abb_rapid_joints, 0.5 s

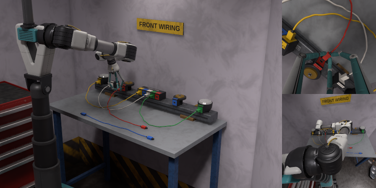R joints 70 32 -94 99 57 -79 -21, 625 -114 101, 22 -7 -97, -4 100 -9, 15, tips 0 -16 199, 9 8 198, -9 9 198. Torso joints 528. Base. Camera -1345 -1517 885, 81 50 -32, 52 -85 0
MoveAbsJ [70.1,32.4,-93.6,98.8,56.8,-78.6,-21.4], vmax, fine, tool0;
g_MoveTo 14.8;
Set_thumb [0.0,-16.5,199.1];
Set_index [9.5,8.2,197.8];
Set_middle [-8.7,9.0,197.9];
Set_torso [527.6];
Set_base [0.0,0.0,0.0];

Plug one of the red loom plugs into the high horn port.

MoveAbsJ [70.6,30.9,-92.8,94.2,58.8,-77.6,-24.8], vmax, fine, tool0;
g_MoveTo 0.3;
Set_thumb [0.0,-2.7,195.1];
Set_index [-1.1,-0.3,193.4];
Set_middle [1.4,-1.0,193.0];
Set_base [-0.1,0.0,0.0];
